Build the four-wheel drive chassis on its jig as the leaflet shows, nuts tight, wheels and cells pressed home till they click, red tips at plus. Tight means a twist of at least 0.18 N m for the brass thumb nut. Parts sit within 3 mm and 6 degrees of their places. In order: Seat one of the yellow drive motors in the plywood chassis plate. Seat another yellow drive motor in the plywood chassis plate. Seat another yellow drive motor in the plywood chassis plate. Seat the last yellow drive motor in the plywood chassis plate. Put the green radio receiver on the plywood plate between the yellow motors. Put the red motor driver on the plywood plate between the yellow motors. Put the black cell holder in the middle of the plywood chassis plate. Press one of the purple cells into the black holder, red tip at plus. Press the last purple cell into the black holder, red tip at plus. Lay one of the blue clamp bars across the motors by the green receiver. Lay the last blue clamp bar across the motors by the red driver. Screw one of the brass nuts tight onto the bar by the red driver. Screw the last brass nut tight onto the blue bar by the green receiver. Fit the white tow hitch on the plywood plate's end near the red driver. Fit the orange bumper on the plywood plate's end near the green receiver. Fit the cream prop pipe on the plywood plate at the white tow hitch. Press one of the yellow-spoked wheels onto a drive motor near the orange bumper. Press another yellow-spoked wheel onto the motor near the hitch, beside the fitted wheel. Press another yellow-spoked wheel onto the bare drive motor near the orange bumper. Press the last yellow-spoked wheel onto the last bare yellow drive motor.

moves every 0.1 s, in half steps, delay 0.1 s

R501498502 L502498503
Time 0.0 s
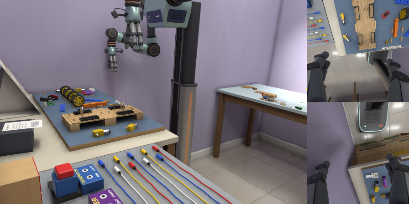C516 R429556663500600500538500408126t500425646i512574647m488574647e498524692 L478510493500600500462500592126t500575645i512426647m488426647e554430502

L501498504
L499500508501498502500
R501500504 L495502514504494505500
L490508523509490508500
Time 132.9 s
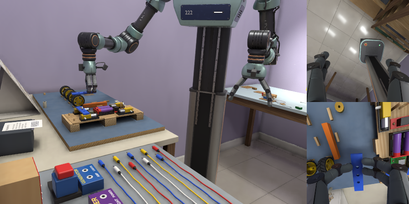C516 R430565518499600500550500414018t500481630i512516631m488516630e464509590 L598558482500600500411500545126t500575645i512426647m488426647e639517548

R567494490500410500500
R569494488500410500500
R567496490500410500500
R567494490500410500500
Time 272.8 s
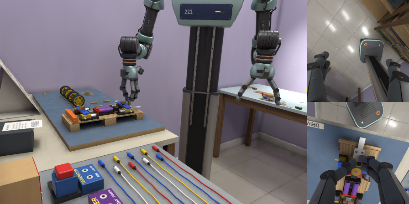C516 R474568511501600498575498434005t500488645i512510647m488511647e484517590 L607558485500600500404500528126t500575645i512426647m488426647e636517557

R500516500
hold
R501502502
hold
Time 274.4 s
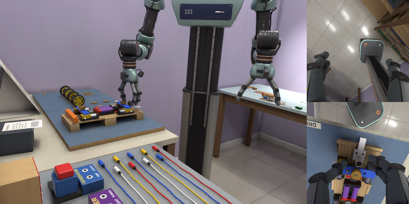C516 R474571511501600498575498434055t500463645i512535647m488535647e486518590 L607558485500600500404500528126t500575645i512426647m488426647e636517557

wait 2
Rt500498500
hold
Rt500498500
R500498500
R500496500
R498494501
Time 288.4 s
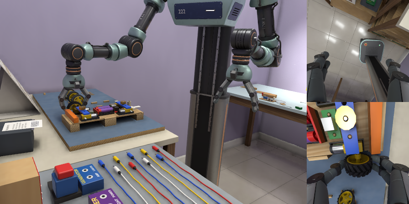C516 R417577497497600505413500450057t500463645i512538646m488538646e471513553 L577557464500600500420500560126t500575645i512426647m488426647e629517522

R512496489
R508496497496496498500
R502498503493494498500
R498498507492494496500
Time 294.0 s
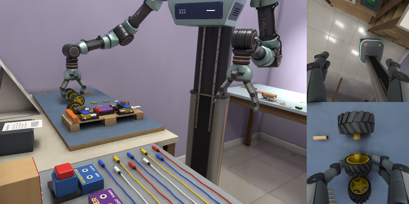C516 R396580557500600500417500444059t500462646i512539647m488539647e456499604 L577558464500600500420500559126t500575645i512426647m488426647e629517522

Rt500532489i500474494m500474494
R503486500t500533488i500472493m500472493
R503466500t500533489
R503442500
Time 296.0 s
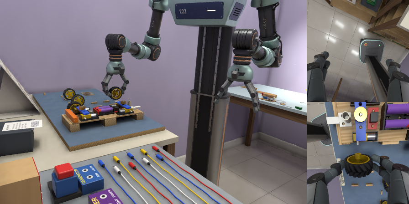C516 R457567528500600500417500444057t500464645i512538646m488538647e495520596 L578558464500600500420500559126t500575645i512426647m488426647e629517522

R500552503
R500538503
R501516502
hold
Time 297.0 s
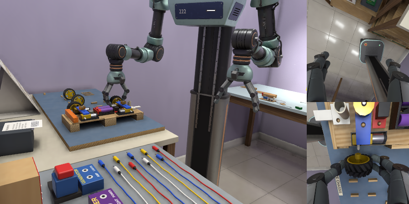C516 R457577528500600500417500444057t500464645i512538646m488538647e500521594 L577558464500600500420500559126t500575645i512426647m488426647e629517522

hold
hold
R505498494
R508498487
R509498486
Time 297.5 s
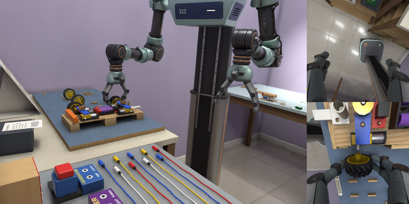C516 R457577527500600500417500444057t500464645i512538646m488538647e500521594 L577558464500600500420500559126t500575645i512426647m488426647e629517522

R507498490
R505498494
hold
hold
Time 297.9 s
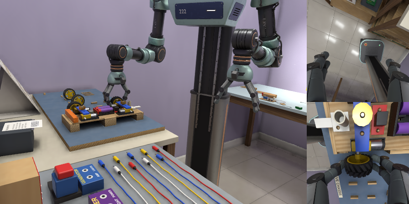C516 R458577525500600500417500444057t500464645i512538646m488538647e502522591 L578558464500600500420500559126t500575645i512426647m488426647e629517522

hold
R505498496502504503500
R508498491505508504500
R512498489505508504500
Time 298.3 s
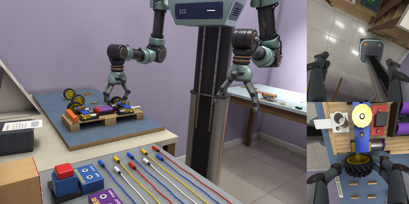C516 R458577525499600502416500446057t500464645i512538646m488538647e503522590 L577557464500600500420500559126t500575645i512426647m488426647e629517522

R514496485502506503500
R514496482501504502500
R516496481
R514498482
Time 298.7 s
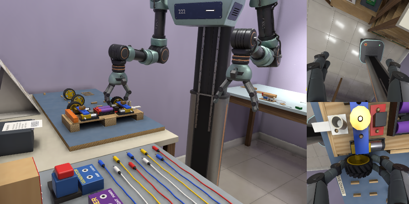C516 R459577524497600505414500449057t500464645i512538646m488538647e507523586 L577557465500600500420500560126t500575645i512426647m488426647e629517522

hold
R509498488496498498500
R504498495495496496500
R500500500492494496500
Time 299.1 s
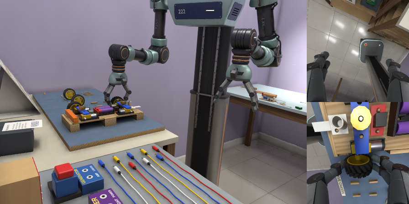C516 R459577524497600504415500448057t500464645i512538646m488538647e507523585 L577557465500600500420500559126t500575645i512426647m488426647e629517521

R496500505492494496500
R495500506495496496500
R496500508
hold
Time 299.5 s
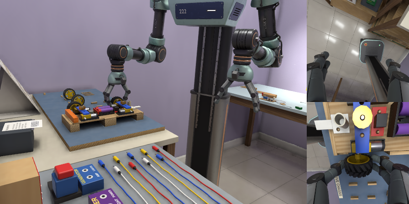C516 R458577524500600500417500444057t500464645i512538646m488538646e502522590 L578558464500600500419500559126t500575645i512426647m488426647e629517522

hold
R499500506500500500500
hold
hold
R500500503t500525493i500479496m500479496
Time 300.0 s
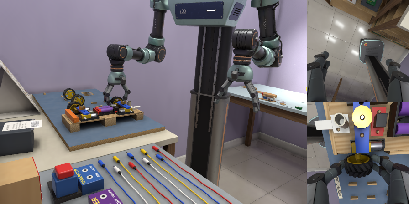C516 R458577525500600500417500444057t500464645i512538646m488538646e502522591 L578558464500600500420500559126t500575645i512426647m488426647e629517522

R501500502t500509498i500493499m500493499
R501498502t500499500i500501500m500501500
R501498502t500498500i500502500m500502500
Rt500497500i500503500m500503500
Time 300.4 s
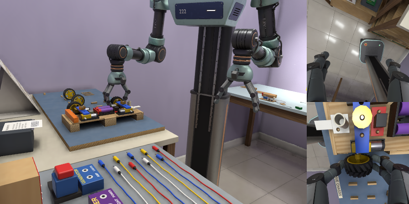C516 R458577525500600500417500444061t500462645i512540646m488540647e502522591 L577558464500600500420500559126t500575645i512426647m488426647e629517522

R501498502t500497500i500504500m500504500
Rt500493500i500505500m500505500
R501494502t500495500i500502500m500502500
R501478502
R501460502
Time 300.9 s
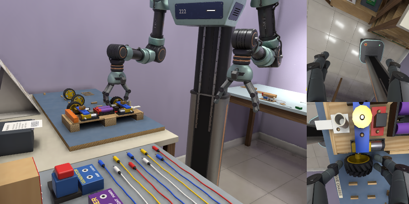C516 R458577525500600500417500445072t500456645i512545646m488545647e502522591 L577558464500600500420500559126t500575645i512426647m488426647e629517522

R494442505
R481432514
R454450532
R426476551
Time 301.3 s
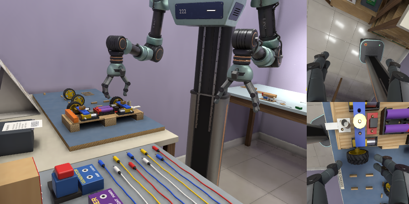C516 R457566526500600500417500444072t500455645i512545646m488545647e497521593 L578558464500600500420500559126t500575645i512426647m488426647e629517522

R411496562
R410502563
R410504560
R413504558
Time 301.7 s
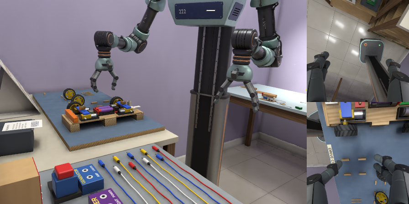C516 R439563537500600500417500444072t500455645i512545646m488545647e472507609 L577557464500600500420500559126t500575645i512426647m488426647e629517522

R414502559
R411502562
R411504562
R412504559
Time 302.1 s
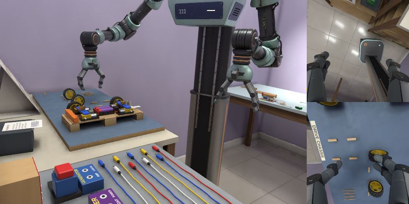C516 R420564550500600500417500445072t500455645i512545646m488545647e457490618 L577558464500600500420500559126t500575645i512426647m488426647e629517522

R413502558
R413502558
R414502559
R414502559
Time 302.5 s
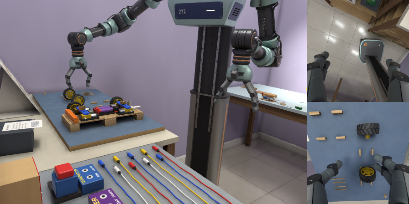C516 R401566562501600500417500445072t500455645i512545646m488545647e451482618 L577557464500600500420500559126t500575645i512426647m488426647e629517522

R432504546
R452504533
R479502518
hold
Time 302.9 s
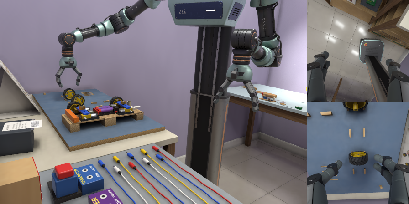C516 R385567572501600499417500444072t500455645i512545646m488545647e448483614 L577557464500600500420500559126t500575645i512426647m488426647e629517522

hold
hold
hold
R502498499
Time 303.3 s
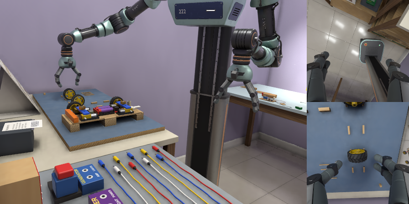C516 R385567573500600500417500444072t500455645i512545646m488545647e448484613 L577558464500600500420500559126t500575645i512426647m488426647e629517522

R502508499500498500500
R506528501
R506542501
R504546502
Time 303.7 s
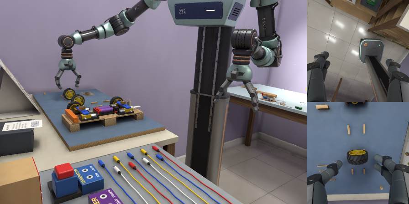C516 R385571573500600500417500444072t500455645i512545646m488545647e449486612 L577557464500600500420500559126t500575645i512426647m488426647e629517522

R504540502
R504532499
R504520499
hold
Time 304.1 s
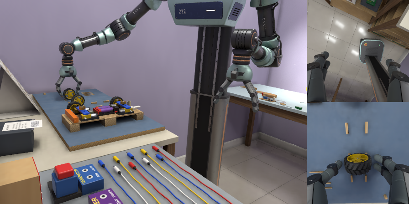C516 R385580573500600500417500444072t500455645i512545646m488545647e451492607 L577557464500600500420500559126t500575645i512426647m488426647e629517522

hold
hold
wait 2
R504496499
hold
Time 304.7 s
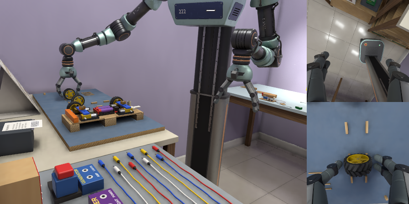C516 R385580573500600500417500444072t500455645i512545646m488545647e451493606 L577557464500600500420500559126t500575645i512426647m488426647e629517522

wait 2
Rt500506500i500495500m500495500
hold
Ri500495500m500495500
Rt500505500i500495500m500495500
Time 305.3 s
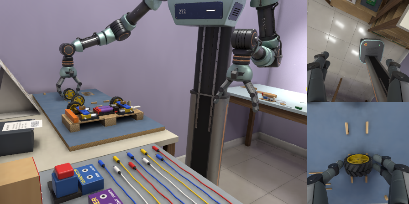C516 R385580573500600500417500444065t500459645i512541646m488541647e452493607 L577557464500600500420500559126t500575645i512426647m488426647e629517522

Rt500505500i500495500m500495500
Ri500496500m500496500
Rt500518497i500487498m500487498
Rt500530492i500477496m500478496
R503486500t500533489i500474494m500474494
R503468500t500534489i500472494m500472494
R503444500t500533489
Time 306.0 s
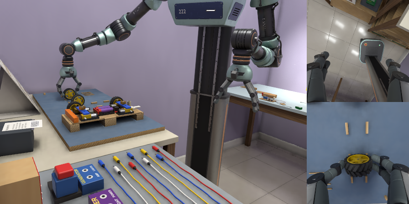C516 R385579573500600500417500444058t500463645i512538646m488538647e451493607 L577557464500600500420500559126t500575645i512426647m488426647e629517522

R501424502
R507412492
R517414472
R530436447
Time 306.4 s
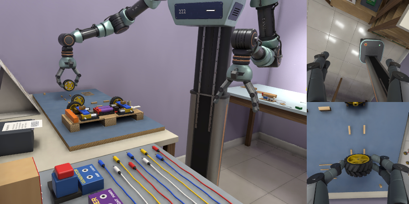C516 R385565572500600500417500444058t500464645i512538646m488538647e448482615 L577557464500600500420500559126t500575645i512426647m488426647e629517522

R542464419
R551488402
R554496395
R552498396
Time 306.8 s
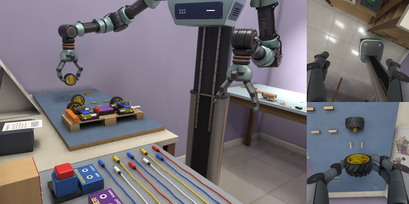C516 R393557557500600500417500444058t500464645i512538646m488538647e448483613 L577557464500600500420500559126t500575645i512426647m488426647e629517522

R552498396
R553498398
R555498396
R552498399
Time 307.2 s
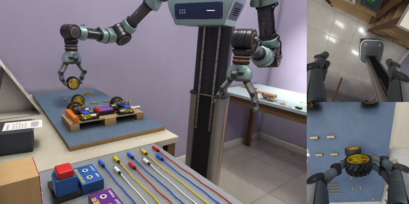C516 R404557535500600500417500444058t500464645i512538646m488538647e454501597 L577557464500600500420500559126t500575645i512426647m488426647e629517522

R553498398
R552498399
R553498400
R553498398
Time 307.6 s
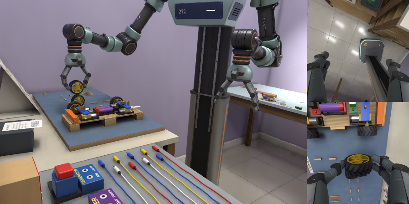C516 R415557513500600500417500444058t500464645i512538646m488538647e463512575 L577558464500600500420500559126t500575645i512426647m488426647e629517522

R553498398
R552498399
R552498399
R550498400
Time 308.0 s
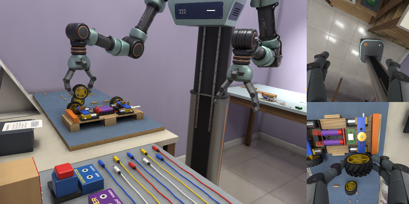C516 R426557491500600500417500444058t500464645i512538646m488538647e474514553 L577558464500600500420500559126t500575645i512426647m488426647e629517522

R552496399
R550500403498502501500
R548508407
R539524428
